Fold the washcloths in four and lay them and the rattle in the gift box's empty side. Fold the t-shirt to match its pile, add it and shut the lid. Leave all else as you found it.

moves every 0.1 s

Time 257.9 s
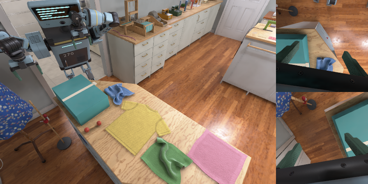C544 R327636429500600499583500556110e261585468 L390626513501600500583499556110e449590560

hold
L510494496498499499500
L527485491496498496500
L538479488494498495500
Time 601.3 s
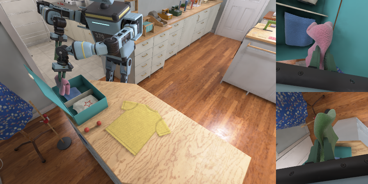C544 R335634514469591471567542561010e300575585 L362655442469591471434458438010e455605472

hold
hold
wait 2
L500503500
L500506500
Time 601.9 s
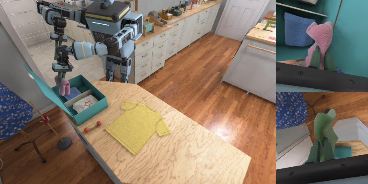C544 R335634514469591471567542561010e300575585 L362655442469591471434458438010e455605472

L501511500
L501513500
L501515500
L501514500
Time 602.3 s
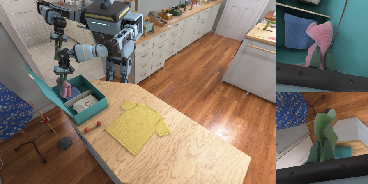C544 R335634514469591471567542561010e300575585 L362661441469591471434458438010e456608472

L501514501
L501514501
L503513502
L505512504
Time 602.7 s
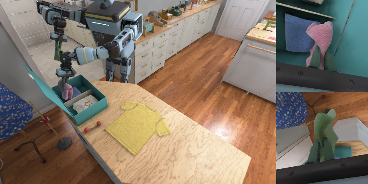C544 R335634514469591471567542561010e300575585 L363667442469591471434458438010e456611472

L506512506
L506511507
L506510507
L507510507
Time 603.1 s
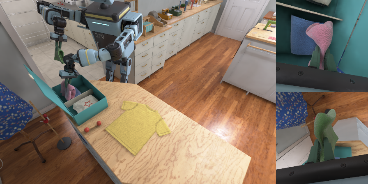C544 R335634514469591471567542561010e300575585 L366672445469591471434458438010e460614471

L506511507
L506512506e506502498
L507512506
L506510506
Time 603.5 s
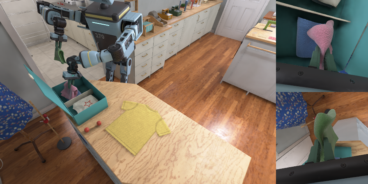C544 R335634514469591471567542561010e300575585 L369677448469591471434458438010e462615470

L506511506
L505512505
L505513504
L503513504
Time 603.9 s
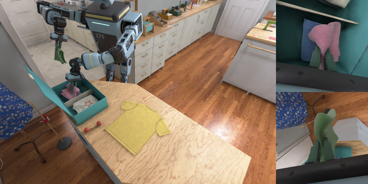C544 R335634514469591471567542561010e300575585 L371682450469591471434458437010e465618470

L502511503
L502508502
hold
L500501500
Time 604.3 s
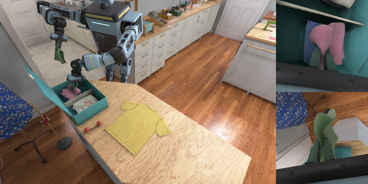C544 R335634514469591471567542561010e300575585 L372685451469591471434458438010e465620470

hold
hold
L500500500500500500535
hold
hold
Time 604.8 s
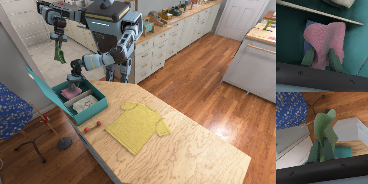C544 R335634514469591471567542561010e300575585 L372685451469591471434458438040e465620470

hold
hold
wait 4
L502496502
L504492504
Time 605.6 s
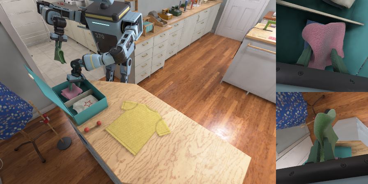C544 R335634514469591471567542561010e300575585 L372685451469591471434458437045e465620470

L505487505
L506484506
L506481506
L505480505
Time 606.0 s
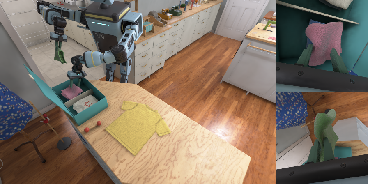C544 R335634514469591471567542561010e300575585 L375678453469591471434458438045e469617468

L505480505
L505481505
L505481504
L507481502e507486497
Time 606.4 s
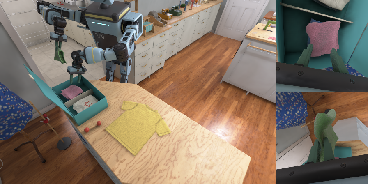C544 R335634514469591471567542561010e300575585 L377669455469591471434458438045e472612467

L508480501
L508481501
L508482500
L507481500
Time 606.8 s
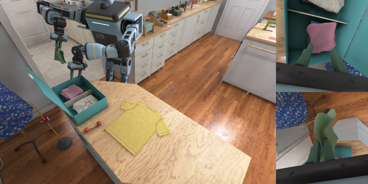C544 R335634514469591471567542561010e300575585 L381661456469591471434458438045e475607465

L508480500
L508481501
L508481501
L508481500
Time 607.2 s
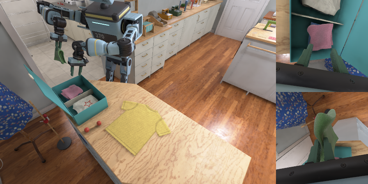C544 R335634514469591471567542561010e300575585 L384652456469591471434458438045e479603465

L506485500
L504490501
L502495500
hold
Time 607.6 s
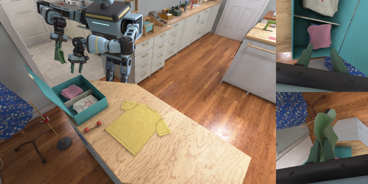C544 R335634514469591471567542561010e300575585 L386647456469591471434458438045e481600464

hold
R503500494 L505499497
R507500486 L511497494
R511500478 L517496490
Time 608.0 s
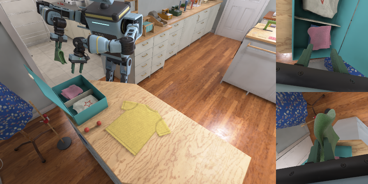C544 R336634511469591471567542561010e301574582 L388646455470591471434458438045e483600464

R513500472 L522496488
R514500470500499500500 L523495487e524495500
R515500471 L523495487
R514500471 L523495488
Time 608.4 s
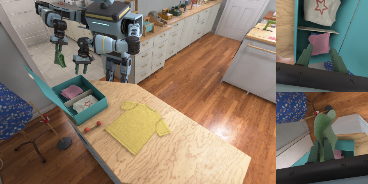C544 R342634498469591472566542562010e307572569 L398644449469591471434458438045e493599464

R514501470 L523495488
R514500470e517497474 L523495487
R514500471500499500500e518498475 L523495487
R514500471e518500476 L523495487
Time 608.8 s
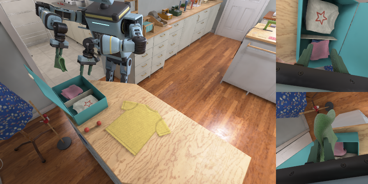C544 R348635485469591472566542562010e314572557 L408642443469591471434458438045e503599464

R514499471 L523493487
R514501470 L524496487
R514501470 L523496487
R512505471 L523498487
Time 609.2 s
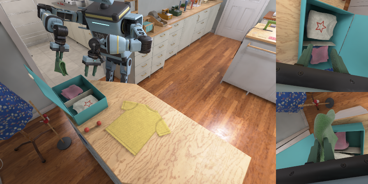C544 R353634473469591472566542562010e323573546 L417640438469591471434458438045e512599466

R509510471 L523501488
R507512471 L523503488e519499507
R507512471 L524503488
R508512471499499500500 L524502488
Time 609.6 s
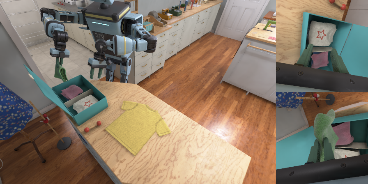C544 R357639459469591472566542562010e331578537 L429640431469590471434457438045e520599469

R508514471 L524503488
R507513471 L524502487
R507512472 L523503488
R506510478e523510487 L518502491
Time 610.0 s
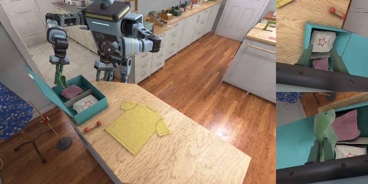C544 R360645446470591471566542562010e342585529 L439642425469591471434458438045e527600472

R505506484e518506491 L513501493
R502502492 L507500497
R500502498
hold
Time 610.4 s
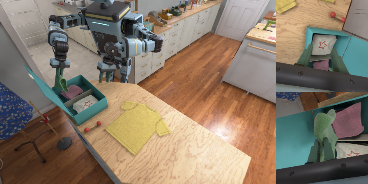C544 R362647441470591471566542562010e346587526 L443642423469591471434458438045e530600473

hold
hold
hold
hold
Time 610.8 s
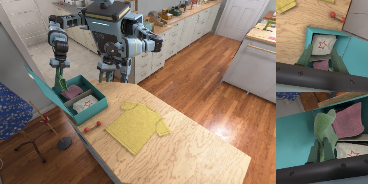C544 R362647441470591471566542562010e346587527 L443642423469591471434458438045e530600473

hold
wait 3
R500503500
R501507500
R501511499
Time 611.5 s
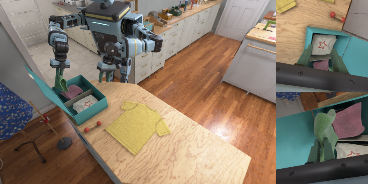C544 R362648441470591471566542562010e346588526 L443642424469591471434458438045e529600473

R502513499
R502514499
R502514499
R502514499
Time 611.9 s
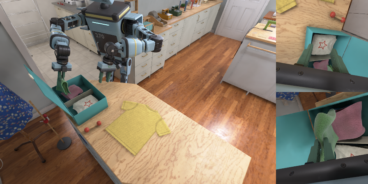C544 R362654441470591471566542562010e347592525 L443642424469591471434458438045e529600473

R502514499
R503513502
R505512504
R506511505
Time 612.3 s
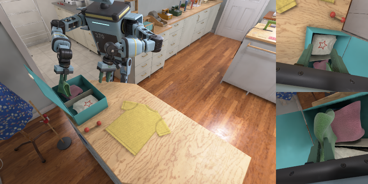C544 R363660441470591471566542562010e348595525 L443642423469591471434458438045e529600473

R507511506
R506511507e500500500
R506511507
R507510507
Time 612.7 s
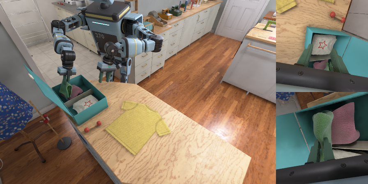C544 R366665444469591471566542562010e348595525 L443642423469591471434457438045e529600473

R507512507 L500501500
R506511506
R506511506
R506511506
